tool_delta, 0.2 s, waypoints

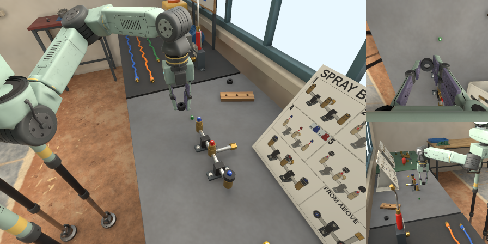R -37 389 514, -1 100 0, 98 1 20, 27. Base. Camera 1313, -5 68 73, 100 8 0

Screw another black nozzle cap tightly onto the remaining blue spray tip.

R467533483499500483474 B500500500
